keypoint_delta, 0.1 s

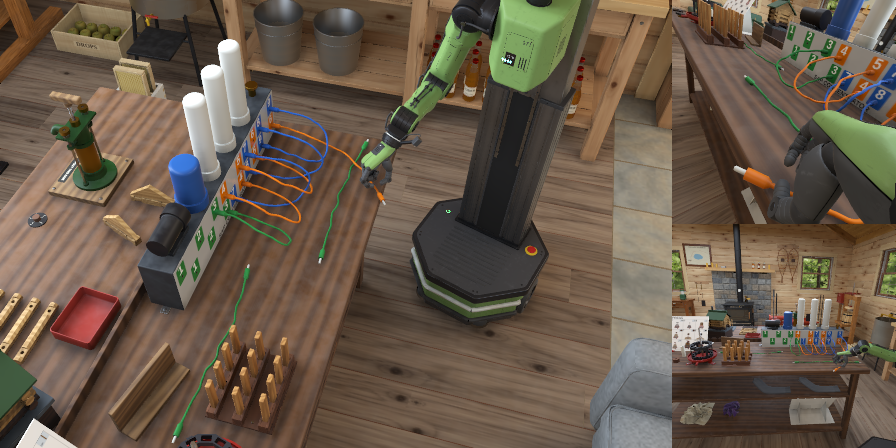R 127 1518 1431, 5 95 -30, -92 -7 -38, 9, tips 17 29 106, 18 64 107, 7 43 74, -10 40 66. Base. Camera 2345, 0 76 65, 100 0 0

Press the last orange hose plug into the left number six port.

R499521490515499503506502501t500500500i500500500m500500500r500500500 B500500500
